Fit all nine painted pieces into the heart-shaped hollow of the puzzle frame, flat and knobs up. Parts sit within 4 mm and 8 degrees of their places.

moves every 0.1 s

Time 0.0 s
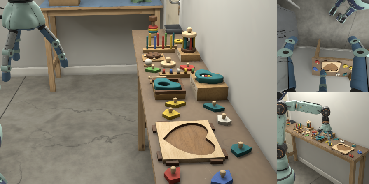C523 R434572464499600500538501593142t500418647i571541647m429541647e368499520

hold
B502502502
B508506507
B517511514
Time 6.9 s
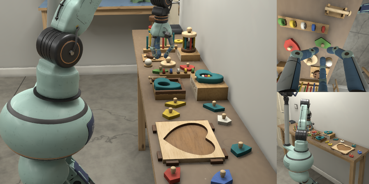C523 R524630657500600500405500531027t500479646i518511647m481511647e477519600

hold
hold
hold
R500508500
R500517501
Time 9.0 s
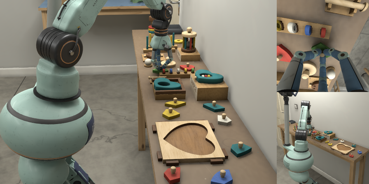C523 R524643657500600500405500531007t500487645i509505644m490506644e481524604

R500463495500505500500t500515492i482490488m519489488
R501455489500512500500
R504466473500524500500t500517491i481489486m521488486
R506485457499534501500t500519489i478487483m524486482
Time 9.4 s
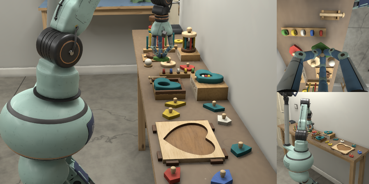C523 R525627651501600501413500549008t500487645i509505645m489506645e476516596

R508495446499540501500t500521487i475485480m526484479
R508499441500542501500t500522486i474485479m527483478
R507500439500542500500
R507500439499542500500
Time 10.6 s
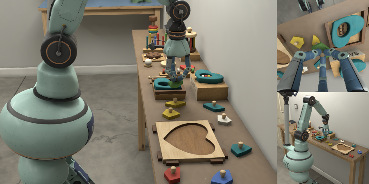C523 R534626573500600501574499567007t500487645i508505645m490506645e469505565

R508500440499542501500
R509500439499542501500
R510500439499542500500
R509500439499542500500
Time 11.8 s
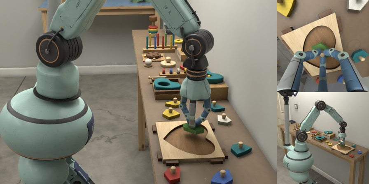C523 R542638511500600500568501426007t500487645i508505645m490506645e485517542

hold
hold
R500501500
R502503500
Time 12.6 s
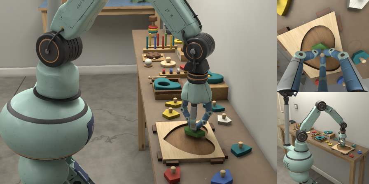C523 R543641511500600500568500427007t500487645i508505645m490506645e487518541

R500505500
R501504500
R501504500
R501503499
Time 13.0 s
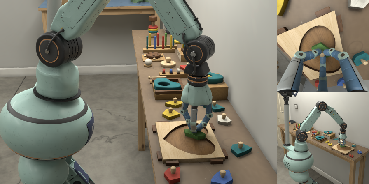C523 R543643510500600500568500427007t500487645i508505645m490506645e488519541

R500502499
R500501500i475484479m526482477
hold
hold
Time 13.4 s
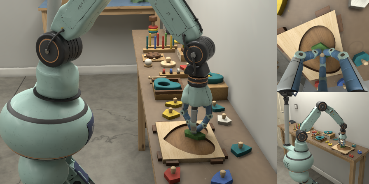C523 R543643510500600500568500427007t500487645i509505645m489505645e488519541

Rt499519488i478487483m523485482
Rt500508496i490494494m510493494
Rt500499500i501500500m499500500
Rt500497500i502501500m498501500
Rt500496500i504502500m497502500
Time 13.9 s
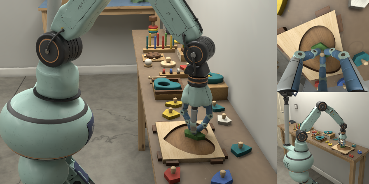C523 R543643510500600500568500427012t500485645i510506645m488506645e488519541

Rt500494500i507504500m495504500
Rt500494501i508505501m494504501
Rt500497501
Rt500499501i503502501
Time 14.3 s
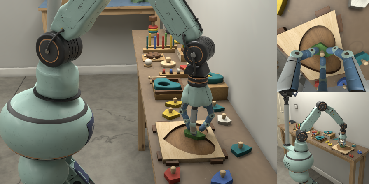C523 R543643510500600500568500427026t500478646i518510646m482510646e488519541

Rm499501501
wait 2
R500497500
R500491499t500501500m501499500
R500482497t500501500m501500500
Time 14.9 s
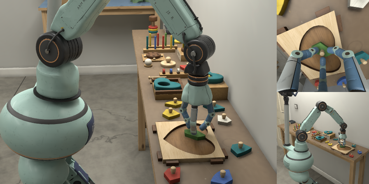C523 R543641510500600500568500427027t500479647i519511646m481511647e487519541

R501474493500502500500t500499500
R504474478500507500500t500499500
R508479460500512500500
R511488445500515500500
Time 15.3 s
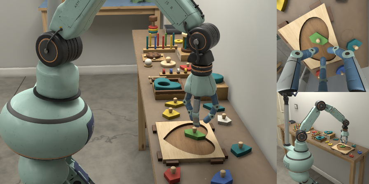C523 R545631501500600500561500420027t500478647i519511646m482511647e485517539

R512496437500516500500
R512500434500516500500
R512501434500516500500
R511501438499516500500
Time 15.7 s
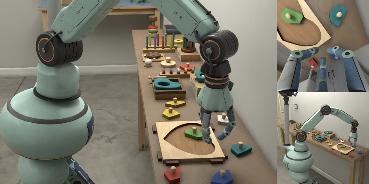C523 R550630473500600501540501408027t500478647i519511646m482511647e490528524

R510500446499515500500
R507500462499511499500
R504500479499506499500
R502500492
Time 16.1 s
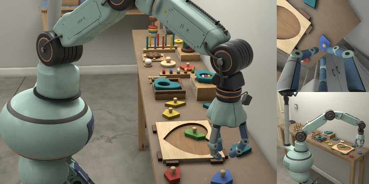C523 R553630456500600500524500403027t500478647i519511646m482511647e493539513

R500500498500501500500
hold
hold
R501508500
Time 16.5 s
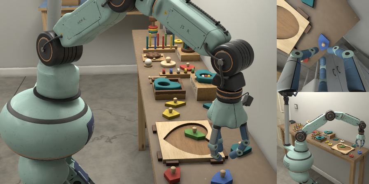C523 R553630455500600500523500403027t500478647i519511646m482511647e493540513

R502517499
R501523499
R501525499t500501500m500499500
R501522500t500507497i492496497m508495496
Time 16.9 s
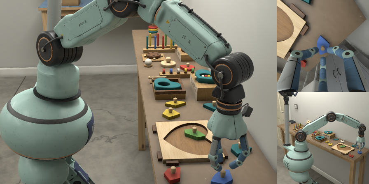C523 R553638455500600500523500403027t500478647i519511646m482511647e495543511

R500518500t500505500i497498500m504497500
R500512500i497498501
R500506500t500502502i499499502m501500502
R500502500t500503499i497498499m504498499
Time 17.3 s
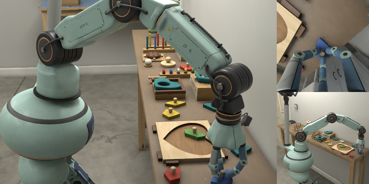C523 R553644455500600500523500403017t500484647i515509647m486508647e496546510

Rt500512494i485491491m516491491
Rt500504499i495497498m504497498
Rt500510495i487493493m512493493
Rt500519489i477487484m522487484
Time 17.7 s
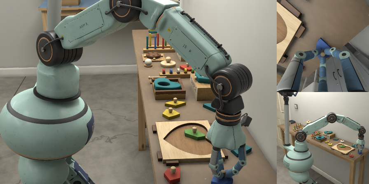C523 R553644455500600500523500403009t500487646i511506645m490506645e496546510

Rt500524485i472484477m528484477
Rt500523486i472484478
Rt500522486i473484478m527485478
hold
hold
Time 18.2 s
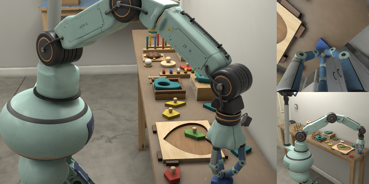C523 R553644455500600500523500403007t500489645i511506645m491505645e496546510

R499490504500501500500
R497480511500503500500
R494469527500506500500
R491466543500508500500
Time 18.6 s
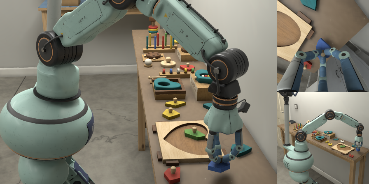C523 R552635463500600500517500401007t500489645i511506645m491505645e494538515

R489477554500509500500
R488491559500510501500
R487499560500510501500
R487500561501510500500
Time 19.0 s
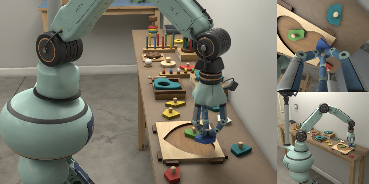C523 R547631488500600499502499400007t500489645i511506645m491506645e487522531

R487500561501510500500
R487500560501510501500
R487500558501510501500
R488501553501510500500
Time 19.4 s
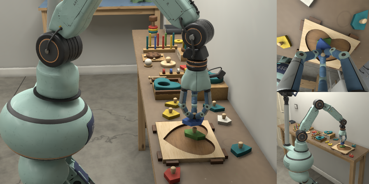C523 R541631514500600499487499401007t500489645i511506645m491506645e481514544

R492507540501508500500
R495514524501505500500
R498518511501503501500
R500518503
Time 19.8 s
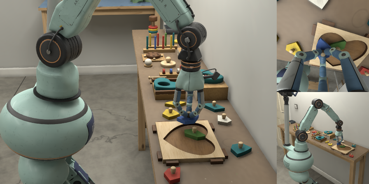C523 R540637523500600500480500402007t500489645i511506645m491506645e481513548

R500512500
hold
hold
hold
hold
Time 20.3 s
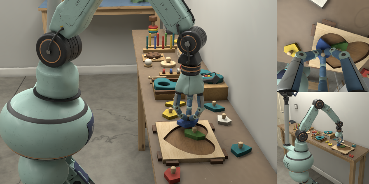C523 R540639523499600500480500402007t500489645i511506645m491506645e483514548

R500502499
R500504499
R500505500
R500504499
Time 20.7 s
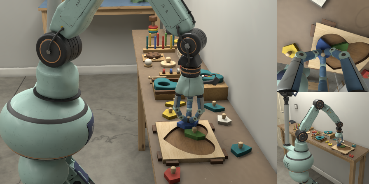C523 R540640523500600500480500402007t500489645i511506645m491506645e484515547

R500502498
R501501498
R501502499
R500503500
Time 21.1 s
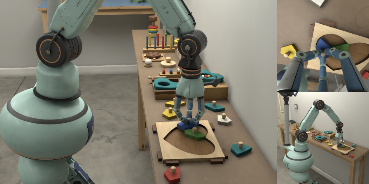C523 R540641522500600500480500402007t500489645i511506645m491506645e484515547

R500504500
R500505501
R500504501
R499502501
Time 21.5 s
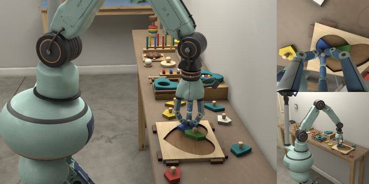C523 R540643523499600500480500402007t500489645i511506645m491506645e485516546

hold
R500500500
hold
Rt500516491i480488486m520490486
Rt500505498i494496497m506497497
Rt500499500i501501500m499500500
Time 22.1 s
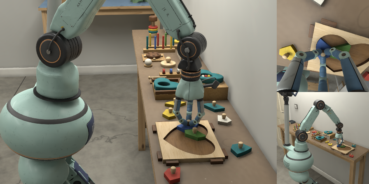C523 R540643523500600500480500402008t500488645i511507645m490506645e485516547

Rt500497500i503501500m497501500
R500501500500501500500t500495500i504502500m495503500
Rt500492501i506503501m493504501
hold
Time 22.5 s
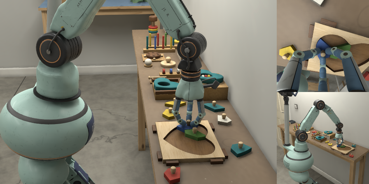C523 R540643523500600500480500402019t500482646i515509645m485509645e485516546

hold
hold
hold
R500494500
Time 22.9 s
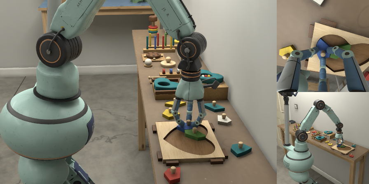C523 R540643523499600500480500402026t500478646i518510646m482511646e485516546

R501487499500501500500t500501500
R505476495500509500500t500500501
R511469489500518500500t500500501
R521474479500529500500t500499500
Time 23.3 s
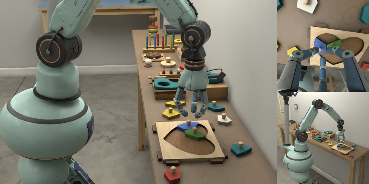C523 R543632519500600500462500408026t500479647i518510646m482511646e482513547

R530486472500538500500t500500499
R535495467500542500500
R535498466500543500500
R535500466500543500500
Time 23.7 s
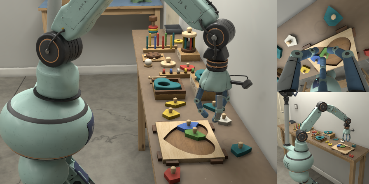C523 R557629505499600500415500448026t500479646i518510646m482511646e489520540

R535500465500543500500
R533501467500542500500
R530501471499539499500
R521500481499529499500
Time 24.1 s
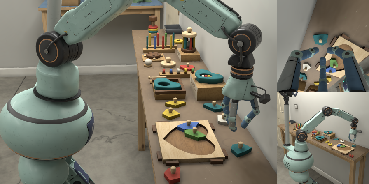C523 R571630492499600500400499504026t500479646i518510646m482511646e499533532

R511499490500518499500
R504499496500508499500
hold
hold
R500500500
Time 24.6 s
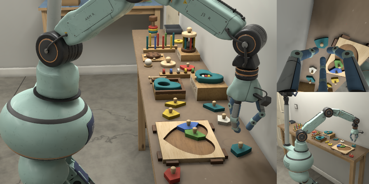C523 R572630490500600500401500515026t500479646i518510646m482511646e501536530

R500502500
R501509500
R502517500
R502522499
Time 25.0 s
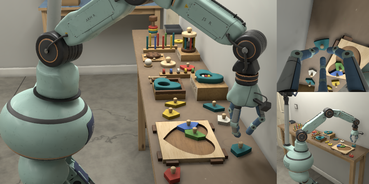C523 R573635490500600500401500515026t500479646i518510646m482511646e502538529

R502524499
R501522500t500506498i492496497m508496497
R501518500t500504500i497498500m503498500
R501511500t500503501i498499501m502498501
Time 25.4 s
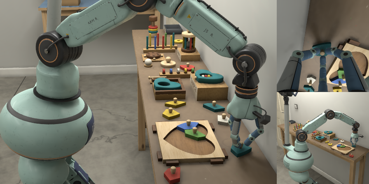C523 R573643490500600500401500515018t500483646i514508645m486508645e504542528

R500506500t500502502i499499502m501499502
Rt500504499i495497498m505497498
Rt500514493i483490490m517490490
Rt500504498i496498498m505498498
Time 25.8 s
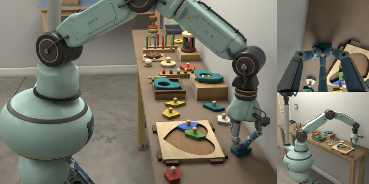C523 R573644490500600500401500515009t500487645i510506644m489506645e505542528

Rt500510496i489494494m512494494
Rt500518490i480488486m521488485
Rt500521488i475486482m525485481
Rt500521487i475486481
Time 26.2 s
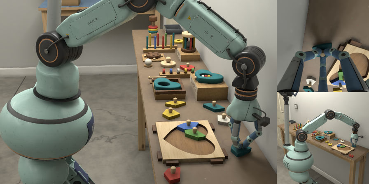C523 R573644490500600500401500515007t500488645i510506644m490506644e505542528

Rm525485481
Ri475485481m525485480
Rt500522486i475485480m526484479
Ri474485479
R500498500
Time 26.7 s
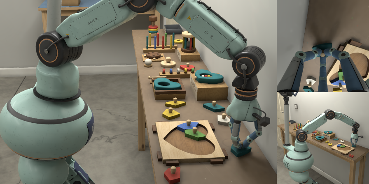C523 R573644490500600500401500515007t500488645i510506644m490506644e505542528

R499490501500495500500m526484478
R496481502500488500500
R491471505500477500500
R486466507499466500500
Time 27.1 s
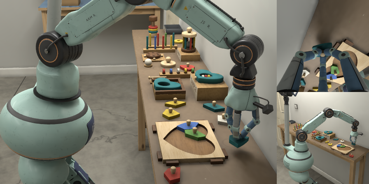C523 R571635491500600500401501490007t500488645i510506644m490506644e502537530

R483476508499460500500
R481491509500459501500
R481499509500459501500
R481500509500459500500
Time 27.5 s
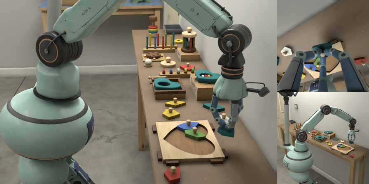C523 R563630495500600500424500434007t500488645i510506644m490506644e496528534

R481500510500458500500
R480500510500458500500
R481500510500458500500
R481500510500458501500
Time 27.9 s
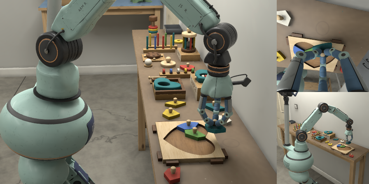C523 R554630499500600500477500403007t500488645i510506644m490506644e490522537

R481500510500458501500
R481500509500458500500
R480500509500459500500
R480500509500459500500
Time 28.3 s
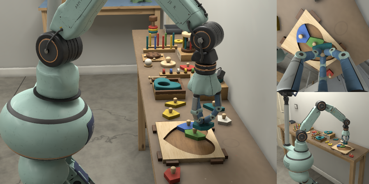C523 R546631504500600500538500408007t500488645i510506644m490506644e485517540

R481500510500458500500
R481500510500458500500
R481499509500459501500
R481500509500459501500
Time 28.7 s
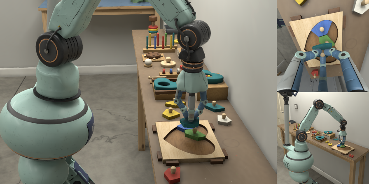C523 R538630508500600500585500447007t500488645i510506644m490506644e480513543

R481500510500458500500i474484479m526483479
R482501509500458500500
R483507508499461500500
R486514507499465500500
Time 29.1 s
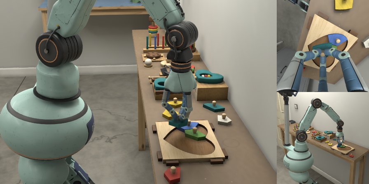C523 R530633512501600499600499505007t500488645i510506644m490506644e475510545

R492518504500477501500
R497518502500488501500
R499512500
R500504500
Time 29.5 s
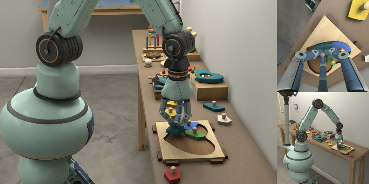C523 R529639512500600500598500521007t500488645i510506644m490506644e478512544

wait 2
R500500500
R500501500
R500503501500499500500
R500504501
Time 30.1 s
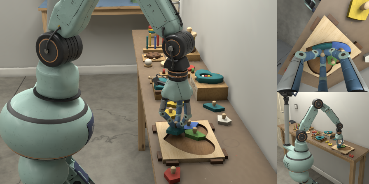C523 R529639513500600500598500522007t500488645i510506644m490506644e478512544

R500504500
R501503500
R502502500
R502501500
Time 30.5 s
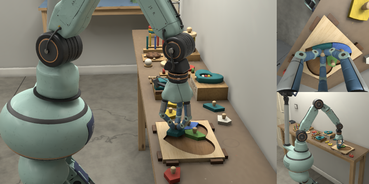C523 R529641513500600500598500522007t500488645i510506644m490506644e479513544

R502502499
R501503499
R500504500
R500504501
